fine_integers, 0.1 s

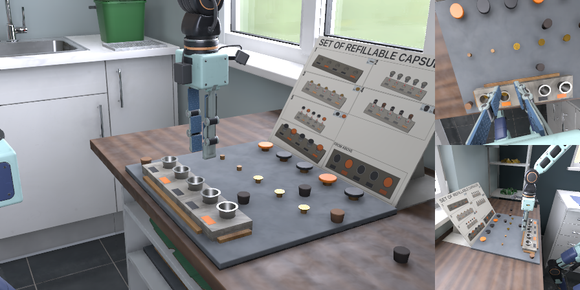R 457 -33 99, 0 0 -100, -1 -100 0, 36. Camera -34 -797 424, 53 77 -34, 82 -57 0
45692,-3299,9900,-31391,95,-7,3631

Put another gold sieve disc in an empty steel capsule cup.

50038,-5818,9985,-31405,102,-54,3631
